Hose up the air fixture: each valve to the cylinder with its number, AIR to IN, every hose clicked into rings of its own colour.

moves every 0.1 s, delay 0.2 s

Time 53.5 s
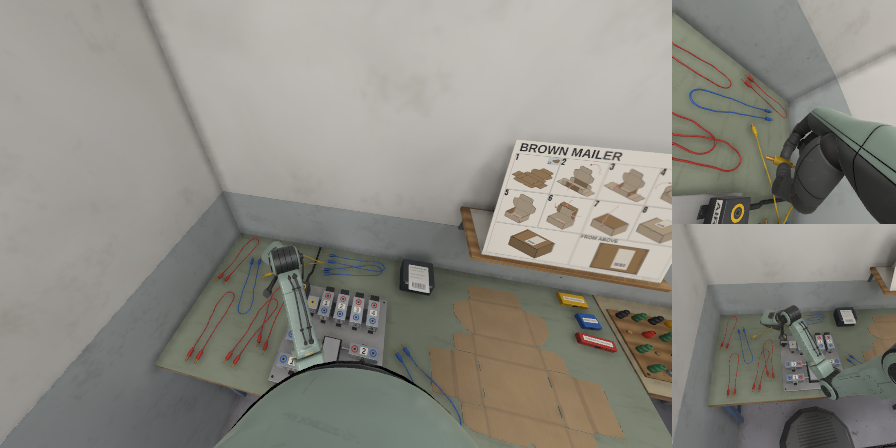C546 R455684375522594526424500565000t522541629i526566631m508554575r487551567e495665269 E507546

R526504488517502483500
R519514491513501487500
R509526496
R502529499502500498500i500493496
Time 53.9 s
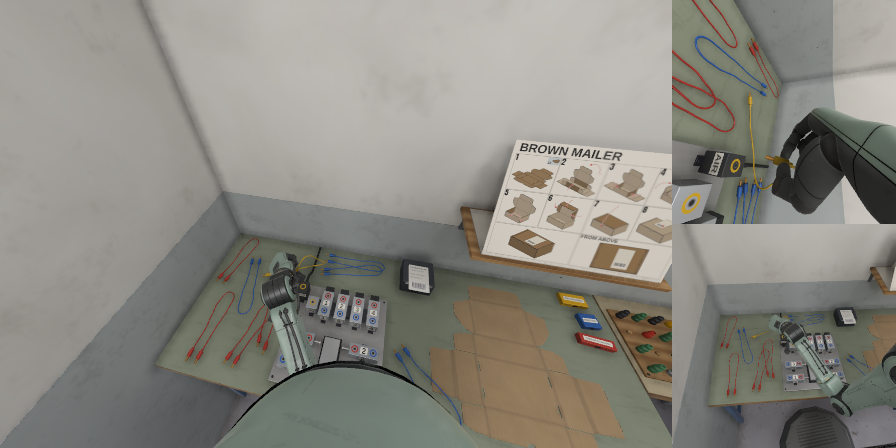C546 R469683370548572550428500569000t522541629i526566631m508554575r487551567e501668251 E507546

R500523500t501506498i500495497
R500513499t501504498i500496498m500500501r500500501
Rm500499502
R500501499r500500502
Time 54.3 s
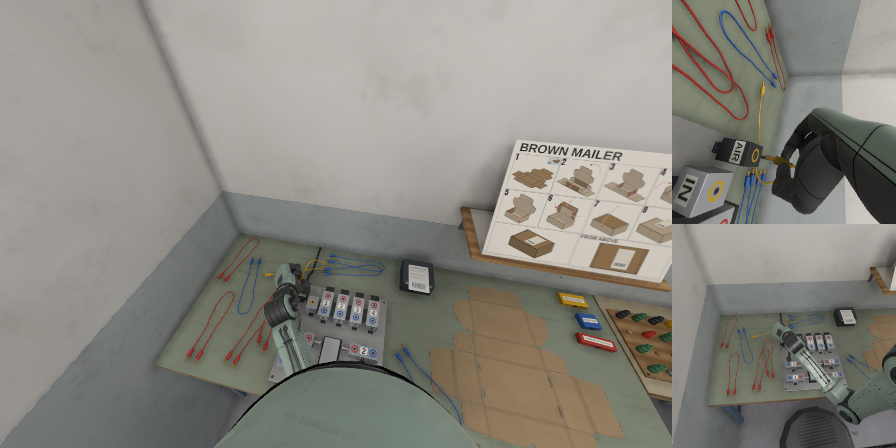C546 R472693369552566554428500569000t522541629i525566631m508554575r487551567e504668244 E507546

Ri501496498
R500500501
hold
R501502502499500499500
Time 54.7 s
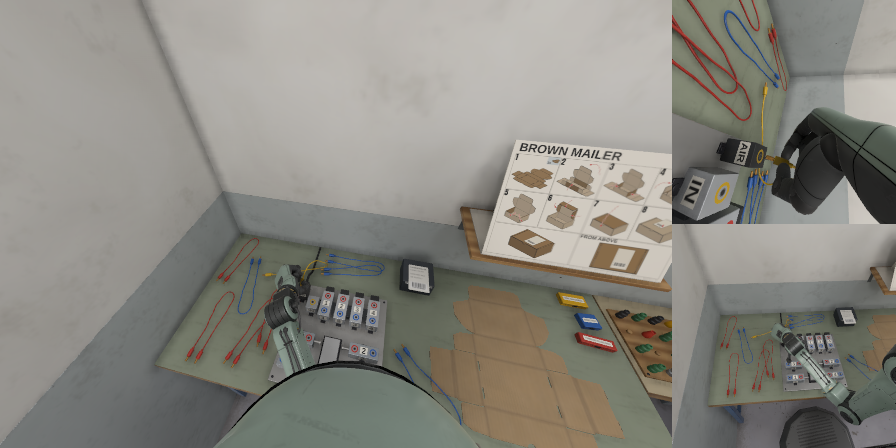C546 R472694369552566554428500569000t522541629i525566631m508553577r487551569e504668244 E507546

R501505504498500497500
R501507504498500498500
R500506503
R500505501
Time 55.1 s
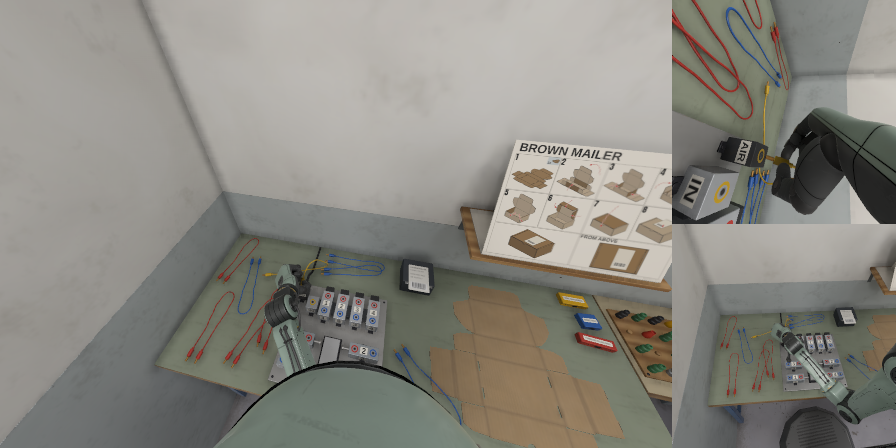C546 R472695370554566553428503569000t522541629i525566631m508553577r487551569e503668246 E507546

R500504499
R500504500
R500503502
hold
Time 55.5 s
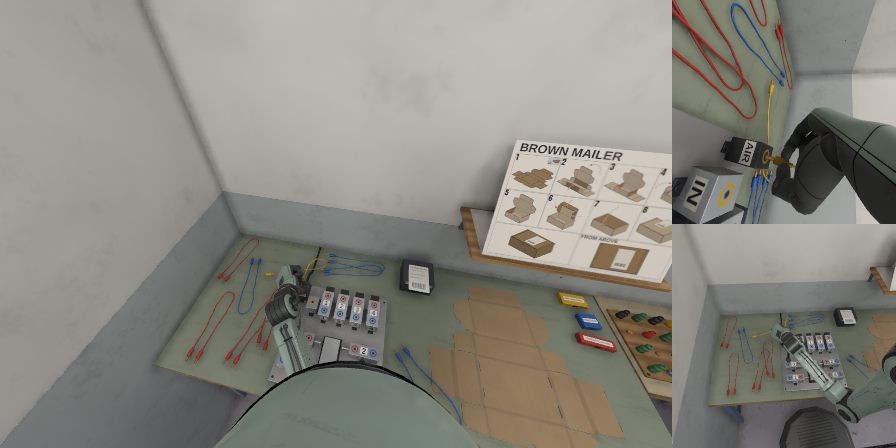C546 R472698371554566552428504569000t522541629i525566631m508553577r487551569e503668246 E507546

R500502499
R499502498
R498502497m500500501
R498502497t502506498i501495497m500501500
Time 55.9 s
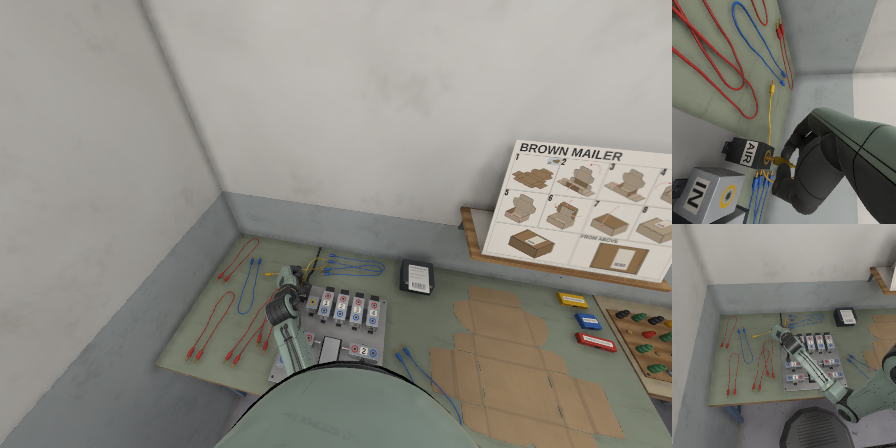C546 R472699371554566552428504569000t522541629i525566631m508553577r487551569e503668246 E507546

R498503497i501494497m500501499r500500499
R498503497t502507497i501493496
R498503498t502508497i501492496m500500499
Rr500500499
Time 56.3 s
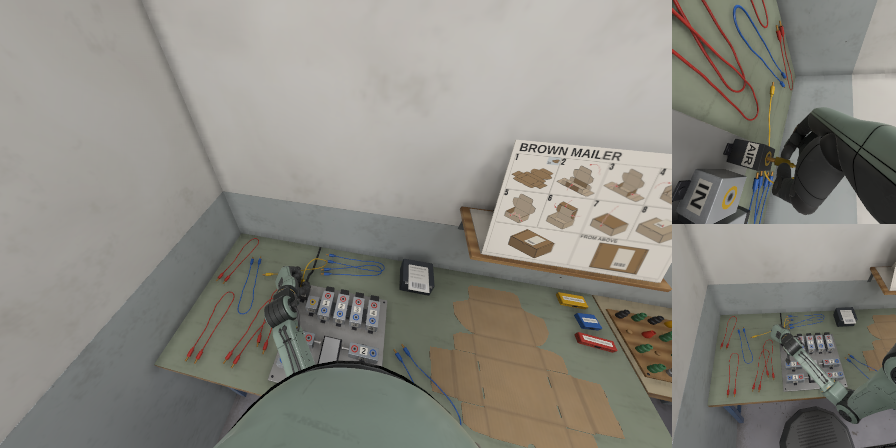C546 R471699370554566552428504569000t521541628i525566631m508554577r487551569e503668246 E507546

hold
Rm500500499
hold
hold
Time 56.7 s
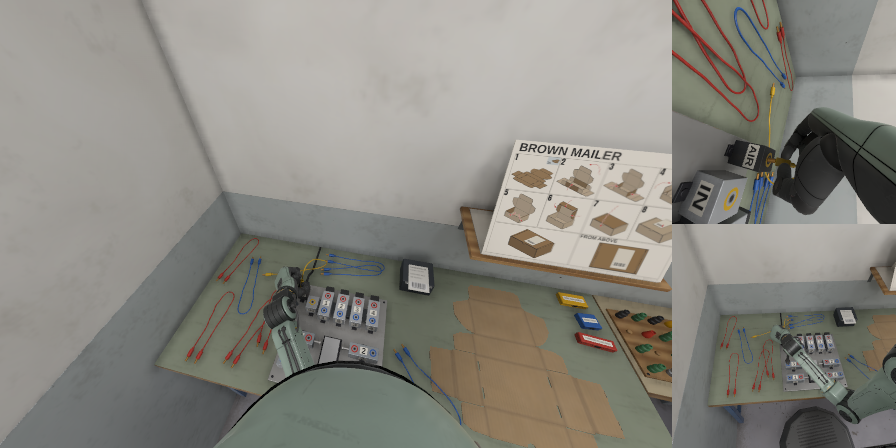C546 R471699370554566552428504569000t521541628i525566631m508554576r487551568e503668246 E507546

R500501500
R500498501
R500495501
R500492500t501507497i501494496
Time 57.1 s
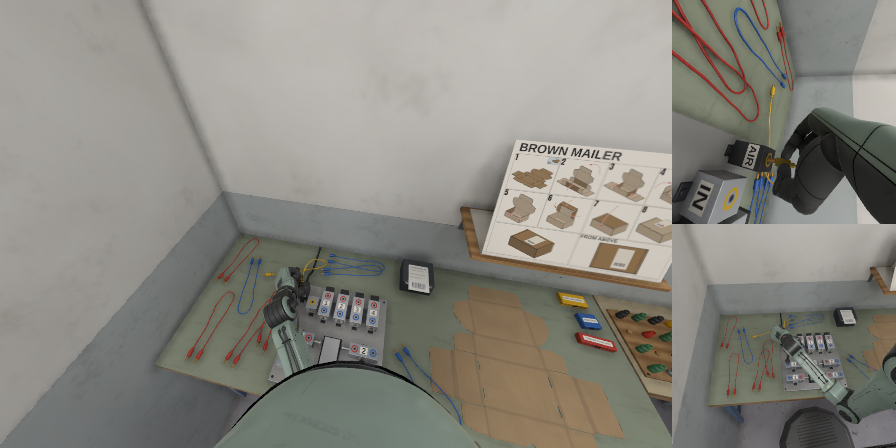C546 R471699370554566552428504569000t521541629i525566631m508554575r487551567e503668246 E507546

R500492500t501504499i501496498
R500494500m500500501r500500501
Rm500500502
Rt501504498
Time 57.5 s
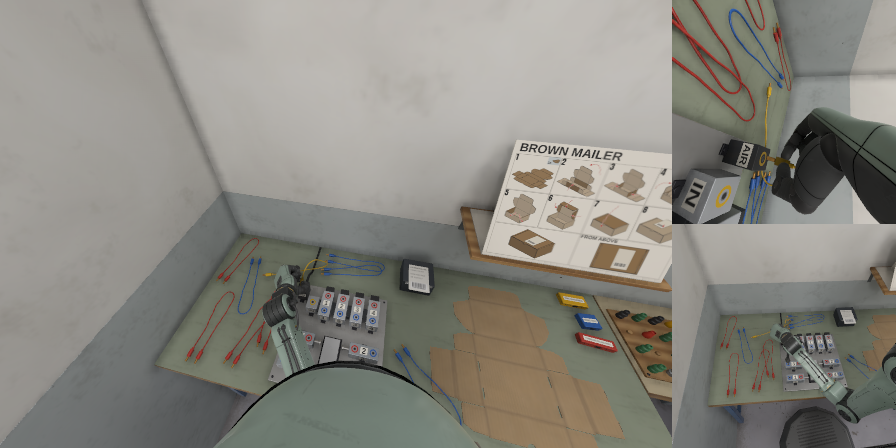C546 R471696370554566552428504569000t522541629i525566631m508554575r487551568e503668246 E507546

Rr500500501
hold
hold
R503501501505500504500
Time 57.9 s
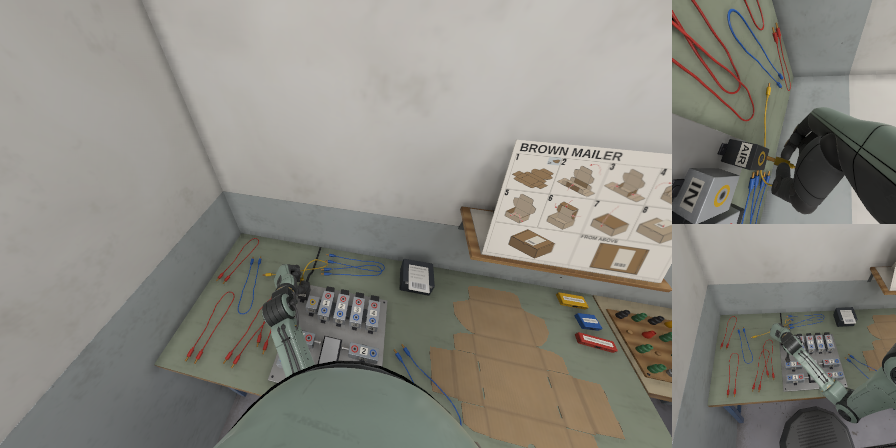C546 R471696370554566552428504569000t522541629i525566631m508554577r487551569e503668246 E507546

R507503502511500510500
R507505501509500509500m500499501
R504506500504500504500t501505498
R501506500t500504499
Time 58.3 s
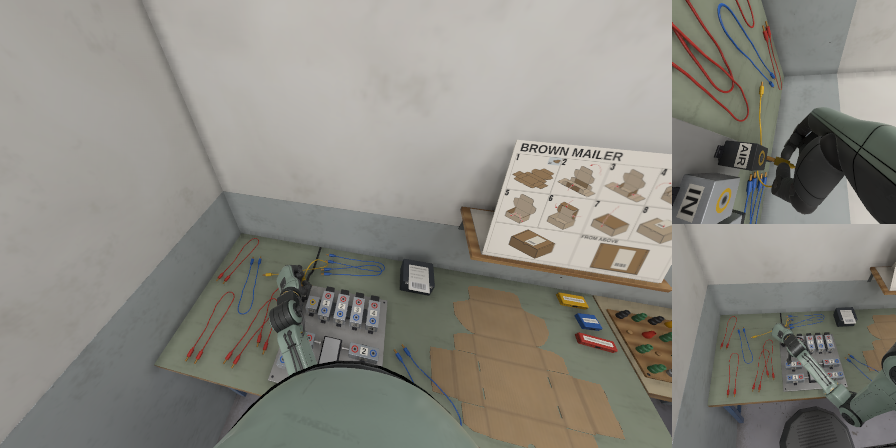C546 R473697371548566558428491569000t522541629i525566631m508554577r487551569e505668242 E507546

R499505501
R499504501
R500502502t501504498
R501502500
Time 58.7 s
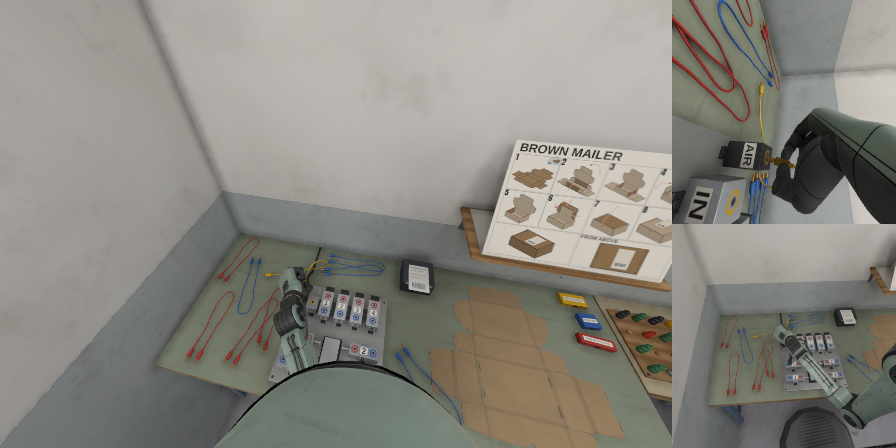C546 R473699371547566559429488569000t522541629i525566631m508553578r487551569e506668240 E507546

R500502499
R498502497
R496502496
R496502495t501505498i501495497m500500499
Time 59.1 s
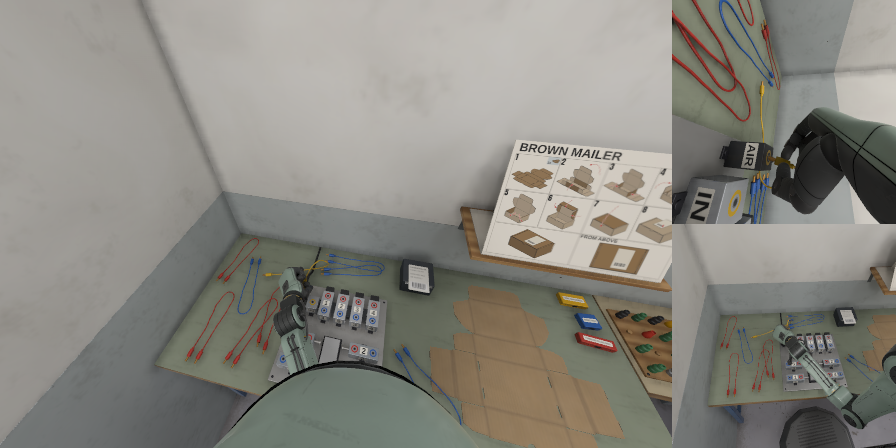C546 R473699371547565560429488569000t522541629i525566631m508553578r487551569e506668240 E507546

R496502495t501506498i501494497m500501499r500500499
R497501496t501507497i501493496m500501498
R498501497
R499501498t502508496i502492495r500500499
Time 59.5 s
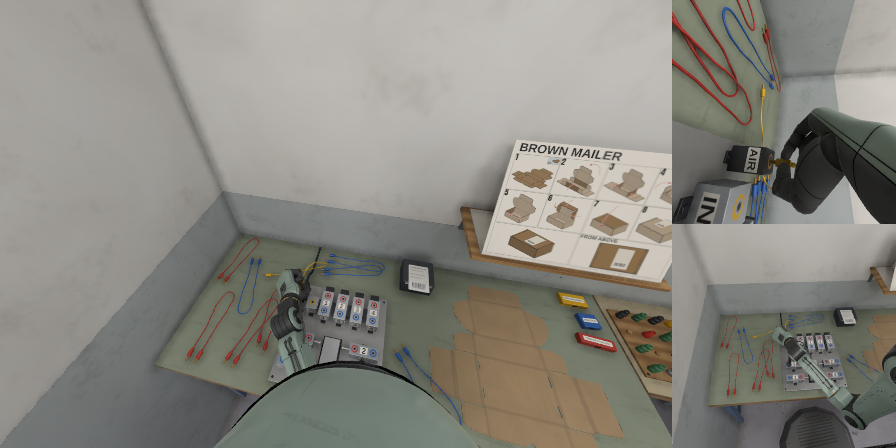C546 R471700369547565560429488569000t522541629i525566631m508553577r487551569e506668239 E507546

hold
hold
Rt501508497i501491495
Ri501491494
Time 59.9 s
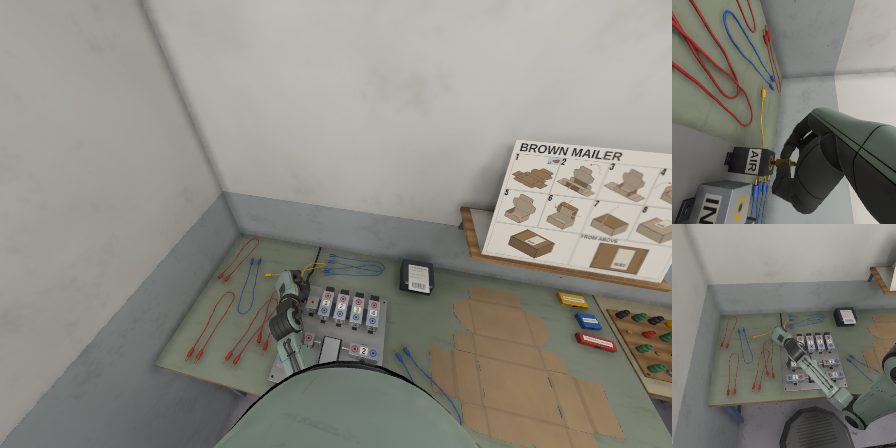C546 R471700369547565560429488569000t522541629i525567632m508554576r487551568e506668239 E507546

Rt502515493i502484490m500500501r500500501
R501501500t504523487i505477484
R501502501t504525485i504476482
Rt504525485i504475481m500500499
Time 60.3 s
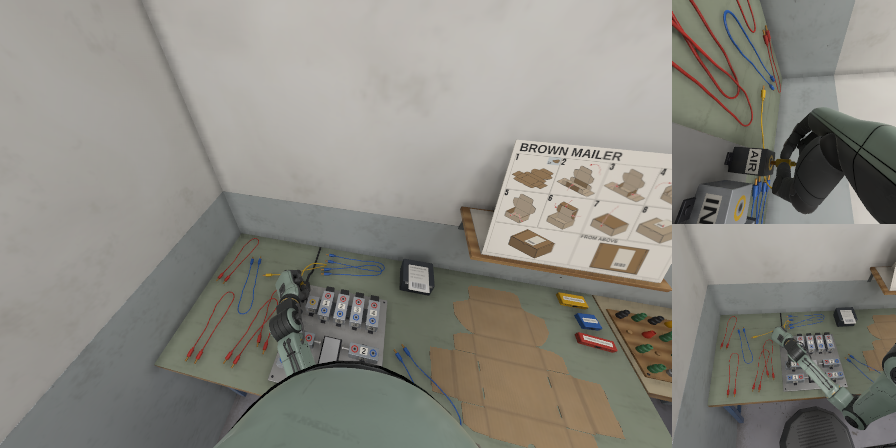C546 R471700369547565559429488569000t522542629i526567632m508554576r487551568e506668239 E507546

R501504501r500500499
R501506501
R501507500i505475481
R501507500
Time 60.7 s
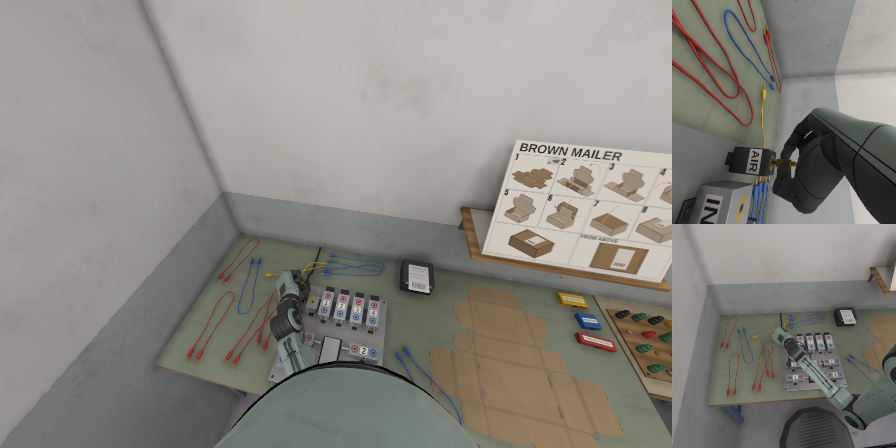C546 R471701369547566559429488569000t521542629i525567632m508554576r487551568e506668239 E507546

R501508500
R501508500
R501508500
hold
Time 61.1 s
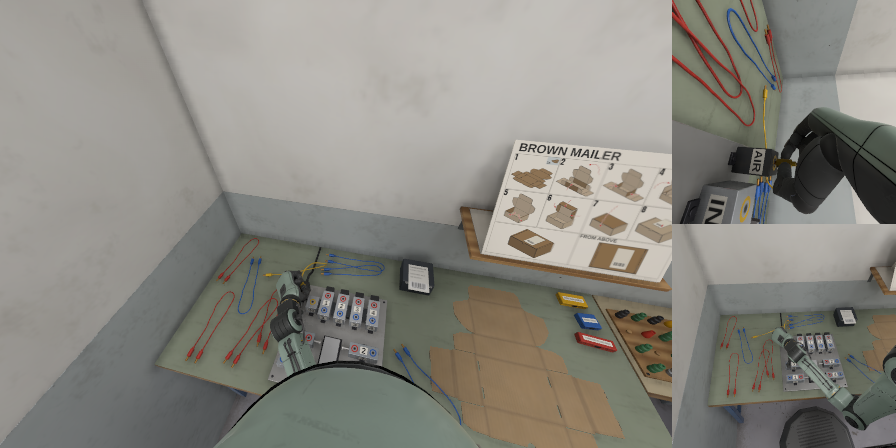C546 R471701369546565560429488569000t521542628i525567632m508554576r487551567e506668240 E507546

hold
R501504500500500500500t504517492i504482489
R500500500t501504499i501495498
R500499500t500499500i500501500
R501498501
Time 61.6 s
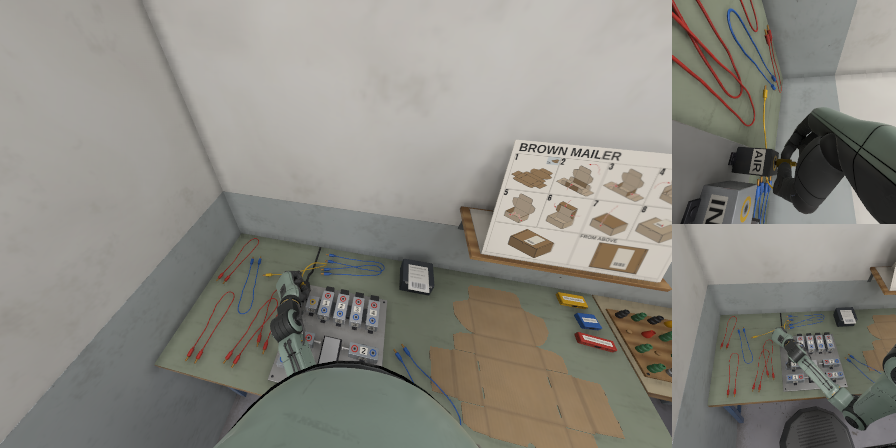C546 R471701369546565560428487569000t521542629i524567632m508554576r487551567e506668239 E507546

R501493502499497498500t500499500i500502500
R502488503498494497500t500498500
R502486503497493497500t500496500i500504500
R502486503497493497500t500494500i499507499m500499505r500498504
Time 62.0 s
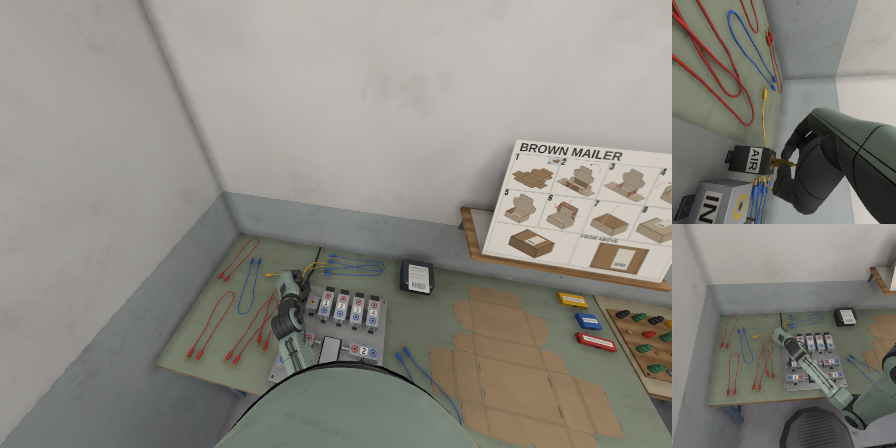C546 R471699369546565561426490567002t521541629i524569632m508554576r487551567e506668239 E507546

R501492502t501497500m500500507r500497507
R501497501500499499500t501500500i499503499m500500507r500497508
Rt501502500i500500499m500500507r500499507
Rm500499506r500500505
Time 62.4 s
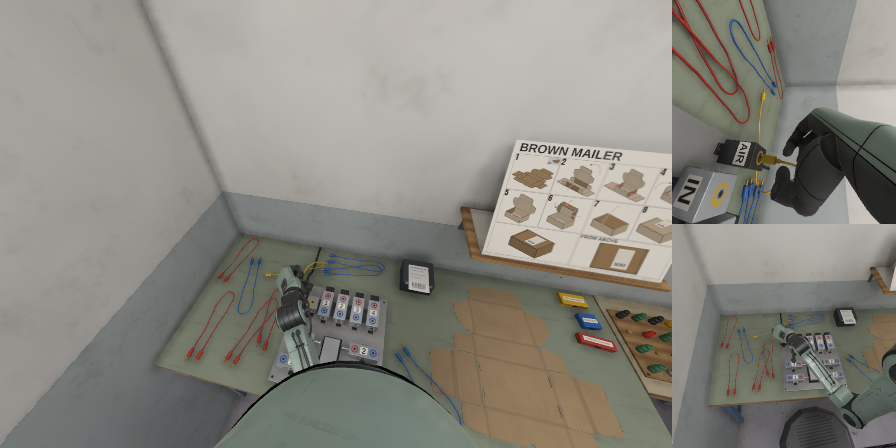C546 R472695370543565562421495561010t521536629i524575631m508554582r487549573e505668240 E507546

Rt500502500i500498500m500499505
R500501500t500504500i500495500r500500502
R500502500
Ri501495500
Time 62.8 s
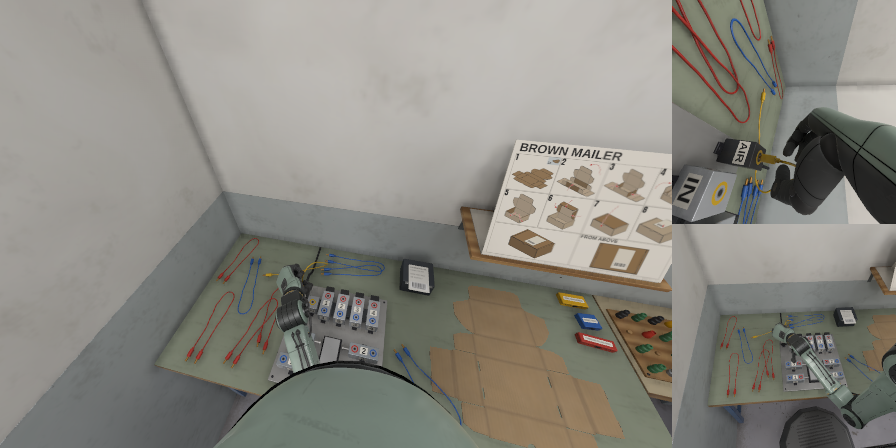C546 R472695370543565562421495561006t522538629i524574631m508552589r487548579e505668240 E507546

R500501500t501502500i501495500
R500502500t500503500i500495500
Rt500503500i500495500
R500501500t500504500i501495500
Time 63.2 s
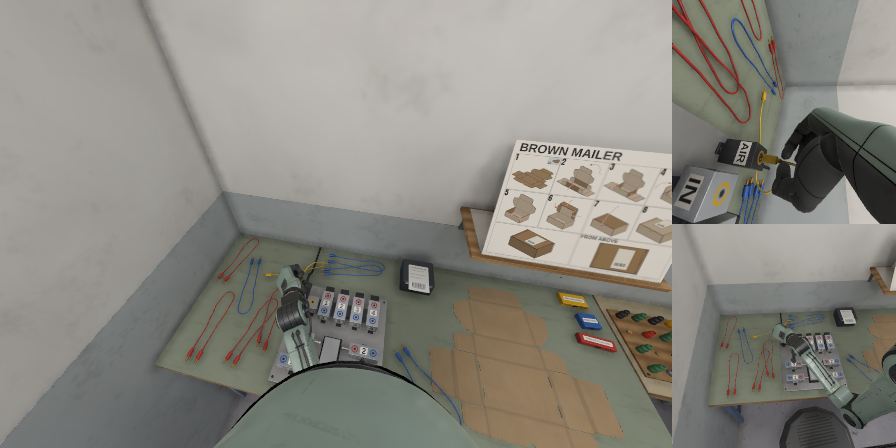C546 R472696370543565562421495561000t522542629i525568631m508552589r487548580e505668240 E507546

R500501500t500504500
R500504500t500501500i500500499
R501506501t501504497i501495497m500500499r500501499
R501508501m500500498r500501498
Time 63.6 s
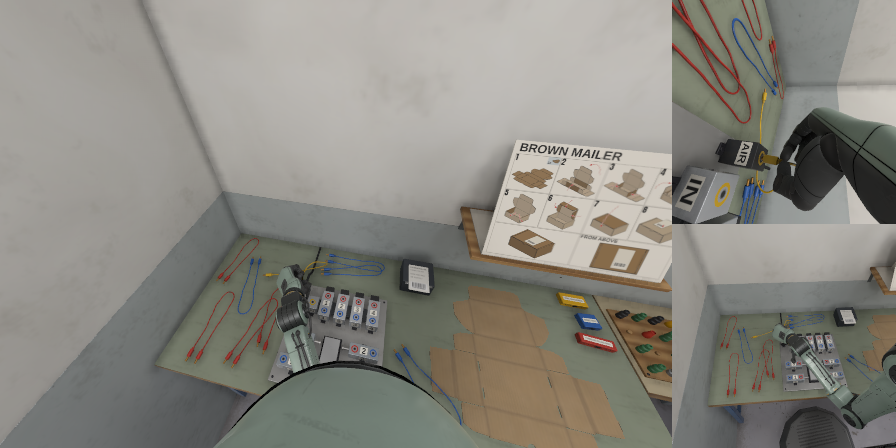C546 R472696370543565562421495561000t522545629i525564632m508552589r487548580e506668240 E507546

R501510500t501504498m500500497r500500497
R501513499r500500498
R502514499
R502512500t502505498i501494498m500500499r500500499
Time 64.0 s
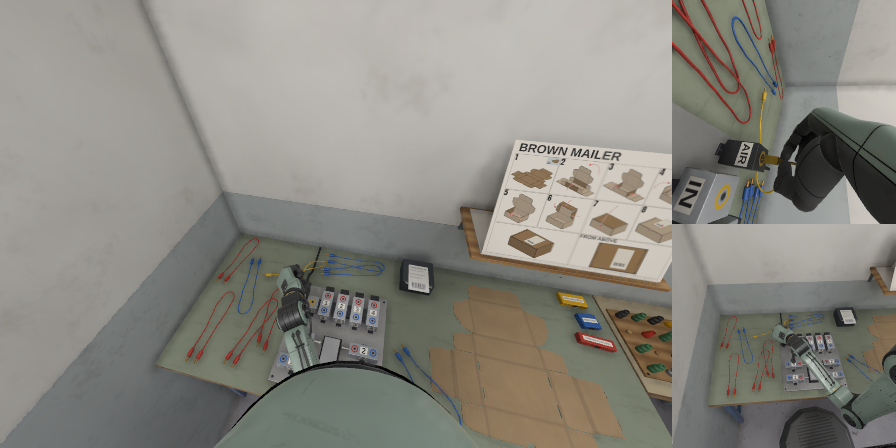C546 R471697371543565563421494561000t521545628i525564630m508552587r487549577e505668241 E507546

hold
Rt502507498i501493498m500500498r500500498
hold
Rt502507497i501493497
R501506500t501503498i500498498m500500501r500500501
R501501500500500500500t501494500i499509500m500500503r500500503
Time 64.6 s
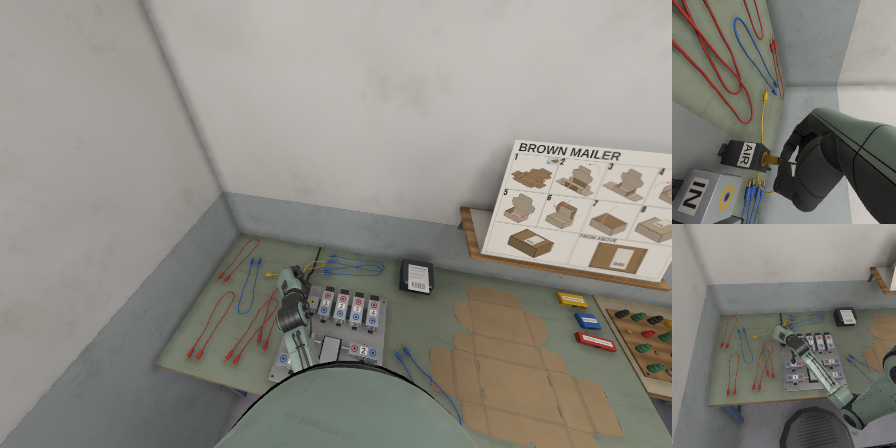C546 R471697371543565563421494561000t521545628i526564630m508552585r487549575e505668241 E507546

R501499500t501488501i498515501m500500505r500500504
R500498500t501487502i498515501m500500503r500500504
R500496500t500493501m500500502r500500502
R499494500t500498500
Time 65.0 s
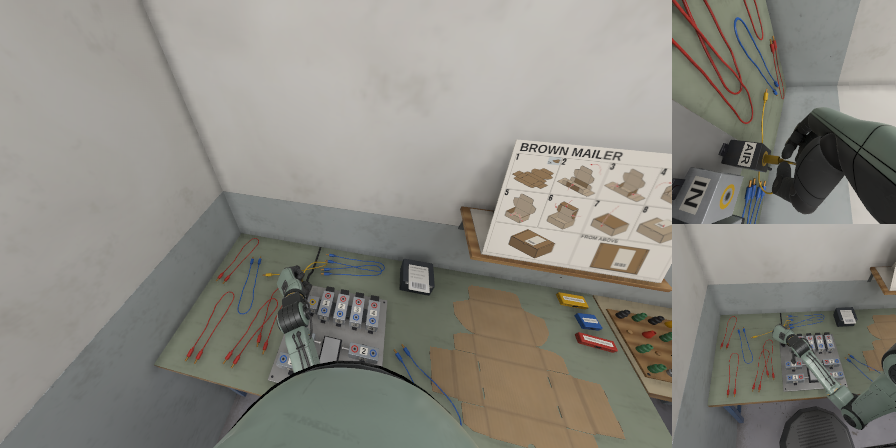C546 R472697370543565563421494561000t522542628i525569630m508552587r487549577e506668239 E507546

R498489498
R496483494
R492475489
R488471488499501501500
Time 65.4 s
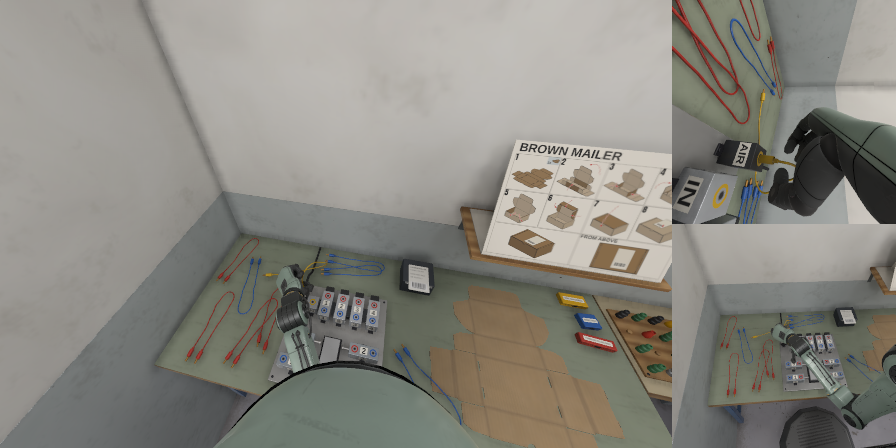C546 R471694370543565563421493561015t522532629i523581630m508552589r487549580e506668240 E507546

R480480498495504507500
R473494511491507513500
R471504520488508515500
R471509523487509516500
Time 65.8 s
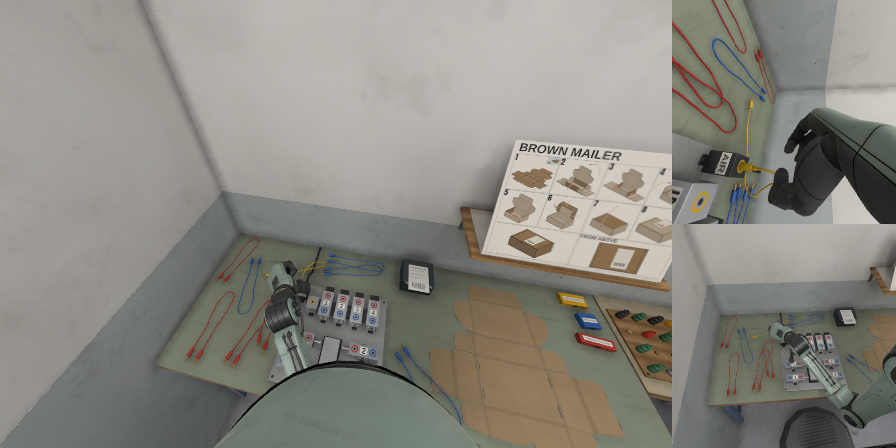C546 R465684367541569560423492563015t522532629i523581630m508552590r487549580e505668243 E507546

R473511522487509517500
R475512520487509517500
R477514520487509516500
R477516520486509516500
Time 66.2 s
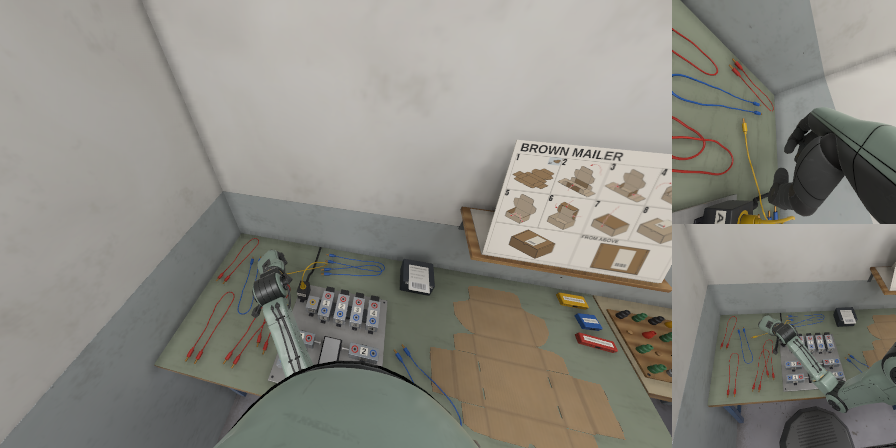C546 R452688375529587540435488575015t522532629i523581630m508552590r487549580e496667259 E507546

R477518520486509515500
R478520519487509514500
R481522515488508513500
R485522512490507511500
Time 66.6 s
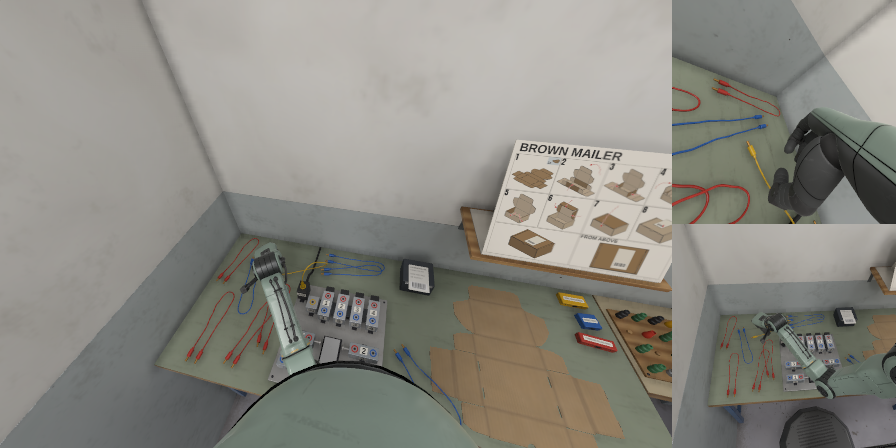C546 R441696383512598517449492586015t522532629i523581630m508552590r487549580e489663274 E507546

R490519508492506508500
R493514505495504506500
R497508502
R499502500500500501500
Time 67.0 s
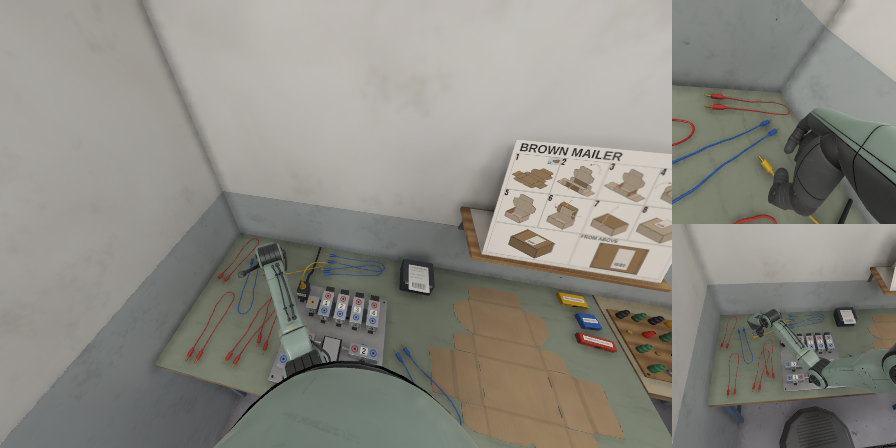C546 R433705388496600499460499592015t522532629i523581630m508552590r487549580e486659284 E507546

hold
hold
R501506503498500504500
R501513506496500509500
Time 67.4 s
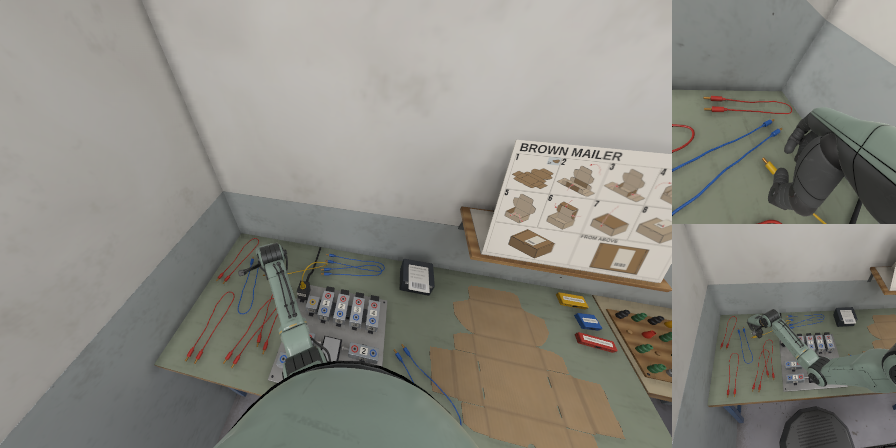C546 R432707388493600497462500592015t522532629i523581630m508552590r487549580e486658285 E507546

R501519507495500512500
R500521507495500514500
R500517505496500512500
R501513503497501509500
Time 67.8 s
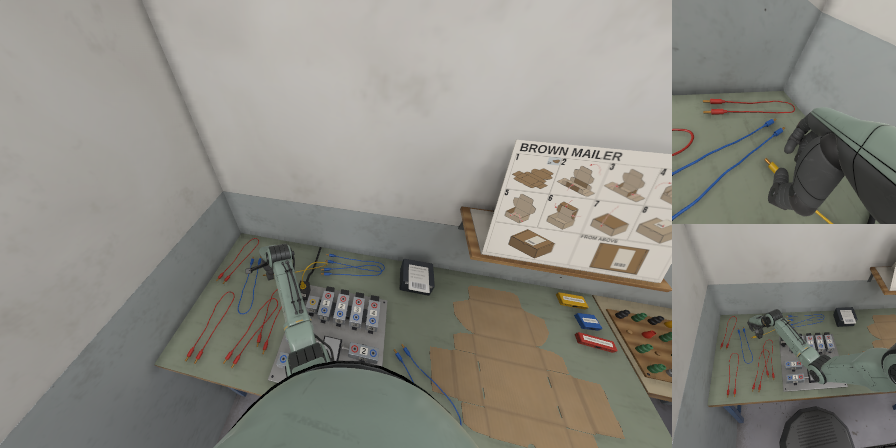C546 R431712390482598492461501592015t522532629i523581630m508552590r487549580e488657288 E507546

R501512502498501505500
R501513500
R500512500
R500510500
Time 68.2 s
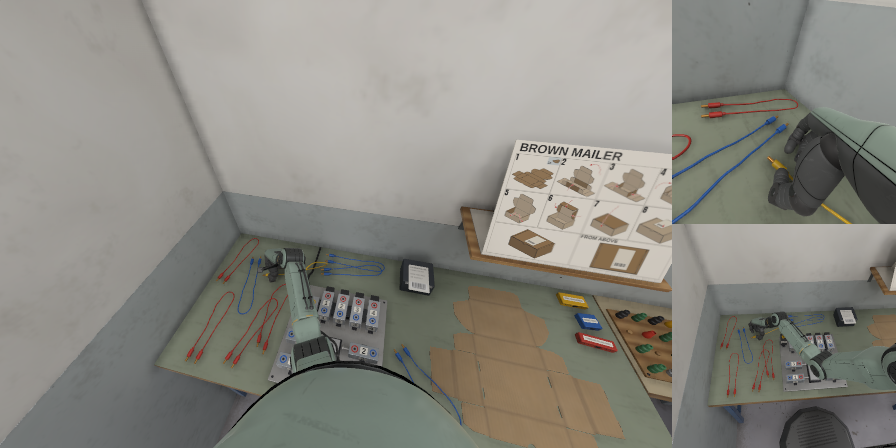C546 R431719392469594487462500592015t522532629i523581630m508552590r487549580e489656291 E507546

R500508500
R500507499
R500505499
hold
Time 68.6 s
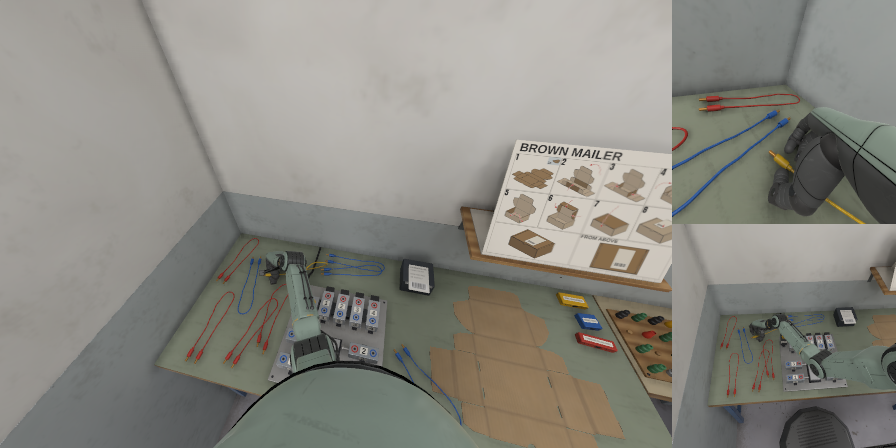C546 R431723392469594487462500592015t522532629i523581630m508552590r487549580e489655292 E507546

R500504499500500500500
Rt499499501i499500501
Rt499501501i499499501
R499502499t499505501i500496501
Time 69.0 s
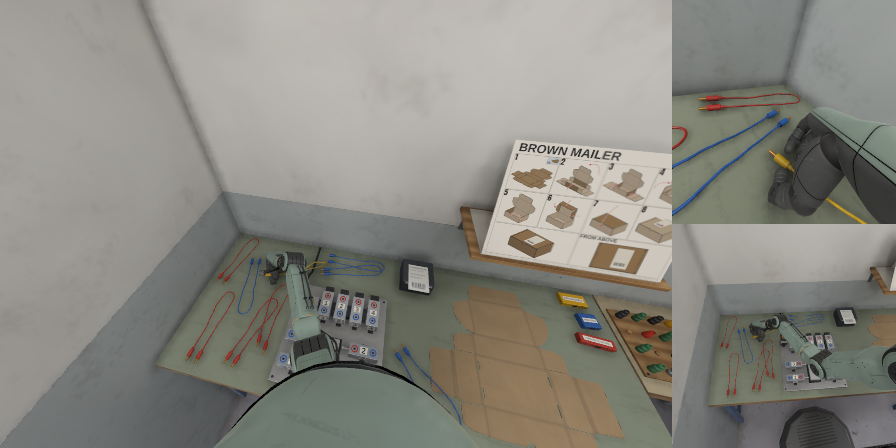C546 R431724392469594487462500593015t523533628i523581630m508552590r487549580e489655292 E507546

R499501499i501495500
R500501499i501495500
Ri501495500
Rt500501500i500495500
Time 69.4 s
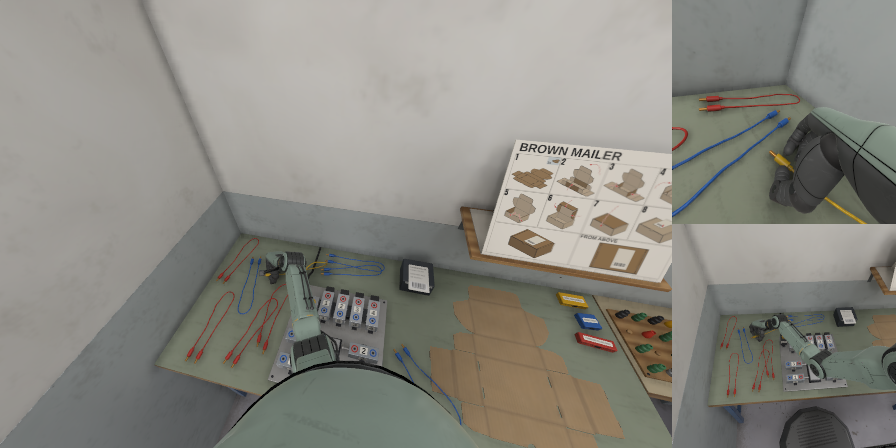C546 R431723392469594487462500593009t522537629i524576631m508552590r487549580e489655292 E507546

Rt500502500i500495500
Rt500502500i501495500
Rt500503500i501495500
Rt500499499i500499499
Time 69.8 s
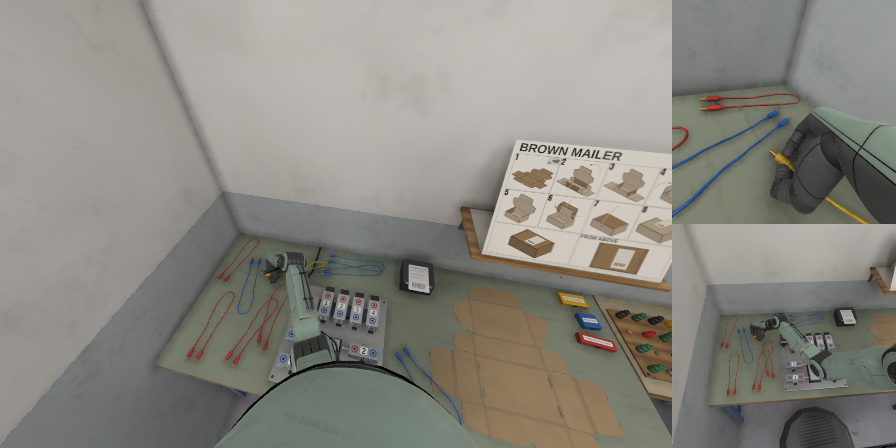C546 R431723392469594487462500593004t523539629i524570631m508552590r487549580e489656292 E507546

Rt500502499i500497498m500500498r500500498
Rt501505497i501495496m500499496r500500496
R500500500t500507498i501494497
Rt501505498i501496498m500500496r500500496
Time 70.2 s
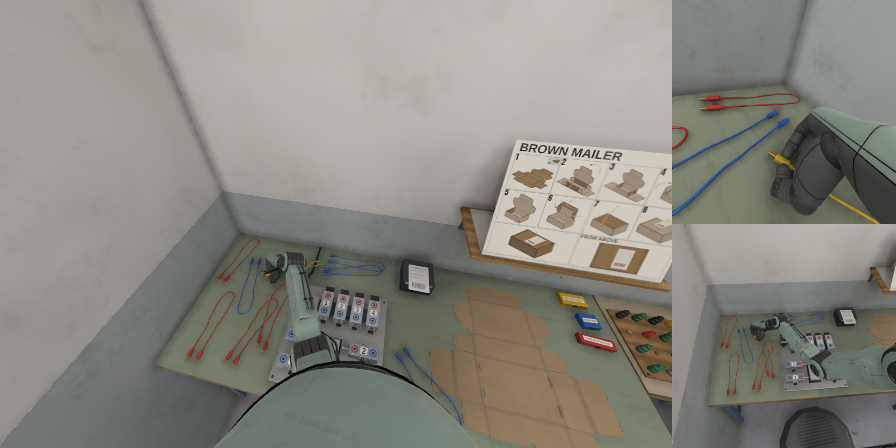C546 R431724391469594487462500593002t523539628i525568630m508552588r487549579e489656292 E507546

Rt500503500i500497500m500500496r500500497
Rt501502500i500498500m500500496r500500497
Rm500500496r500501497
hold
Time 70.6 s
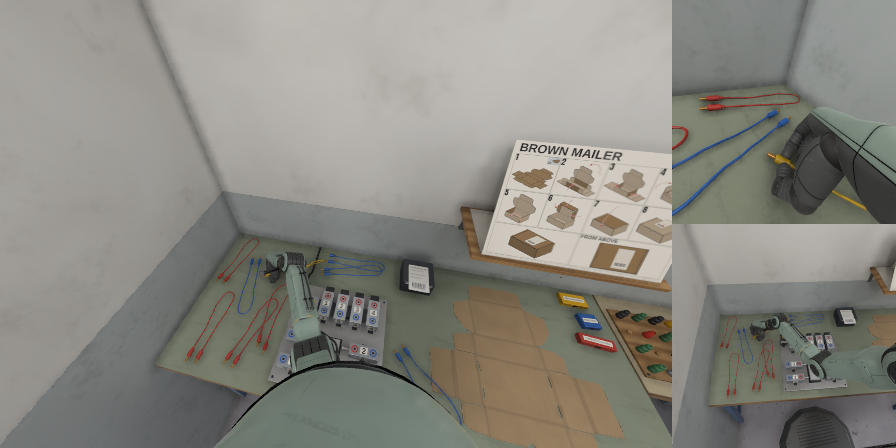C546 R431724391469594487462500593000t522540628i525568631m508552583r487549574e489656292 E507546

Rt500501500i500499500m500500501r500499500
R500500500t499500500i500501500r500499502
Rt500499500m500500502
R500500500t500499500
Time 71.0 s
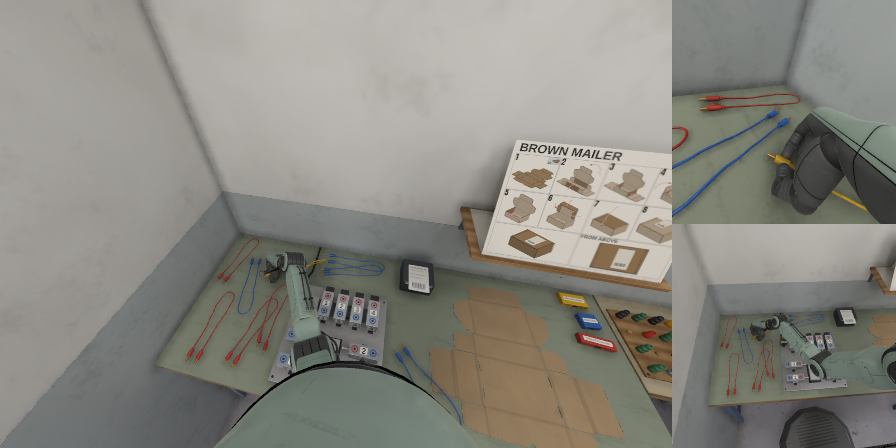C546 R431723391469594487462500593001t522540628i524568631m508552581r487549572e489656292 E507546

Rt500498500i500501500
Rt500497500i499503500
Rt500493500i499507499m500500502r500500501
Rt501491502i499510500m500500503r500500504
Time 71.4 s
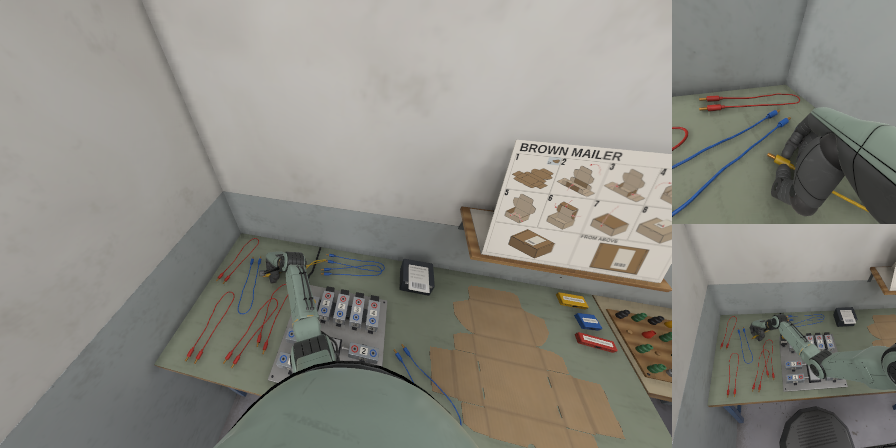C546 R431723391469594487462500593003t522538628i524570631m508552582r487549573e489656292 E507546

Rt500494501i499508500m500500505r500500505
Rm500501505r500500504
Rt500499500
Rr500500501
